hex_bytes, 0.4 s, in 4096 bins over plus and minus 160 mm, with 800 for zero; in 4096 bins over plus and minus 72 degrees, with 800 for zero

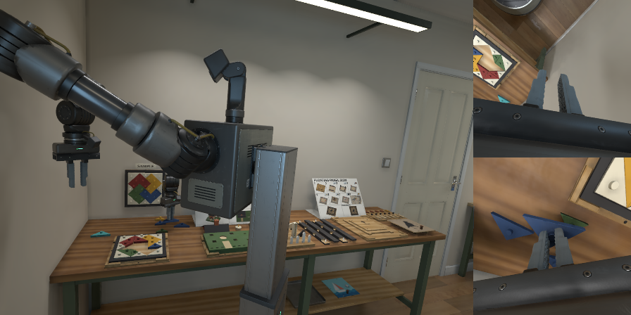R -331 548 1300, 0 100 1, -60 0 -80, 10. L -468 215 720, 0 100 0, -66 0 -75, 19. Base. Camera 1434, 1 14 99, 100 -8 0

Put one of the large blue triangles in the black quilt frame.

AA8C8D81A8007F9647FF0800800800800800800D2E800800800
